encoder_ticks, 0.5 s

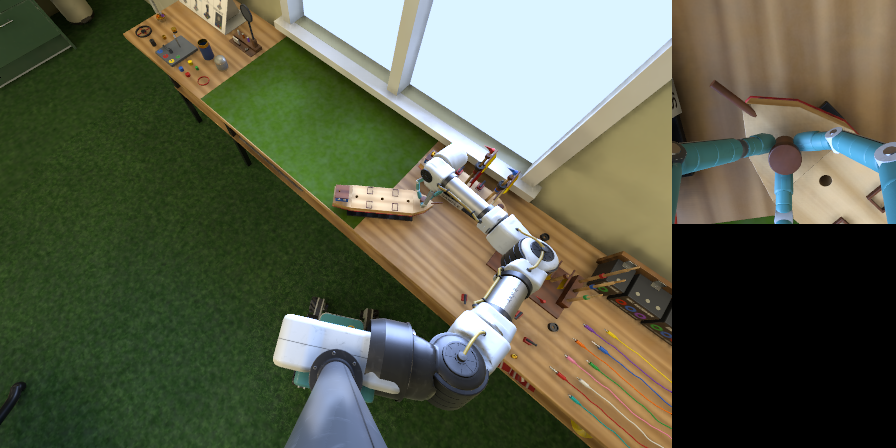R joints 65 40 -81 88 72 -82 -63, 618 -224 102, 0 2 -100, -36 93 2, 17, tips 0 -14 199, 13 8 200, -13 8 199. Torso joints 474. Base. Camera 33 4 1193, 35 8 -93, 21 -98 0
2790,2499,1125,3050,2864,1121,1332,17,0,-14,199,13,8,200,-13,8,199,474,0,0,2048

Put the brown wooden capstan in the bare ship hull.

2783,2496,1123,3044,2859,1129,1330,2,0,-12,199,8,6,198,-7,4,197,474,0,0,2048
